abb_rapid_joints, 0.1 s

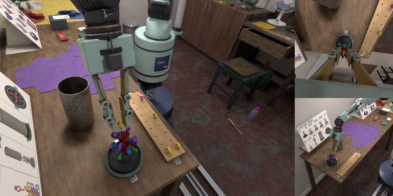R joints 46 36 95 24 37 117, 707 -573 169, 34 0 -94, 1 100 0, 26. Torso joints 33. Base. Camera 1030 -700 579, -61 42 -67, 49 87 8
MoveAbsJ [45.5,35.8,95.1,23.7,37.0,117.4], vmax, fine, tool0;
g_MoveTo 26.2;
Set_torso [32.9];
Set_base [0.0,0.0,0.0];

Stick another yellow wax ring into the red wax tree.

MoveAbsJ [45.6,35.7,95.2,23.7,37.0,117.4], vmax, fine, tool0;
Set_base [-0.1,0.0,0.0];
